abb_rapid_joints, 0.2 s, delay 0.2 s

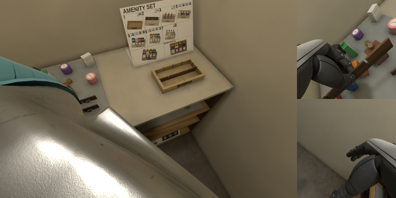R joints -45 -6 13 104 -12 -20 28, 138 -321 681, 0 0 -100, 88 -48 0, 96, tips 15 -12 123, 21 106 124, 4 106 125. L joints -60 0 84 139 55 -70 21, 19 561 1012, 0 1 -100, -45 -89 -1, 0, tips 16 -39 124, 23 -53 125, 7 -53 125. Torso joints 378. Base. Head 40 58. Camera 98 44 1419, 40 34 -85, 65 -76 0
T_ROB_R: MoveAbsJ [-44.6,-5.9,13.4,103.9,-12.5,-20.0,27.6], vmax, fine, tool0;
T_ROB_R: g_MoveTo 96.0;
T_ROB_R: Set_thumb [15.0,-12.0,123.1];
T_ROB_R: Set_index [21.2,105.6,124.2];
T_ROB_R: Set_middle [4.1,106.3,125.3];
T_ROB_L: MoveAbsJ [-60.1,0.1,83.6,138.7,54.9,-69.9,21.4], vmax, fine, tool0;
T_ROB_L: g_MoveTo 0.0;
T_ROB_L: Set_thumb [15.7,-39.2,123.7];
T_ROB_L: Set_index [23.4,-53.5,125.0];
T_ROB_L: Set_middle [6.9,-52.6,124.9];
Set_torso [377.6];
Set_base [0.0,0.0,0.0];
Set_head [40.2,58.2];

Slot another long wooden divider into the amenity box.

T_ROB_L: MoveAbsJ [-49.8,18.7,73.3,142.3,40.4,-85.6,39.8], vmax, fine, tool0;
T_ROB_L: Set_thumb [18.2,-54.2,117.8];
T_ROB_L: Set_index [22.1,-46.6,122.5];
T_ROB_L: Set_middle [5.8,-44.3,120.7];
Set_base [0.0,-0.1,0.0];
Set_head [40.1,58.2];
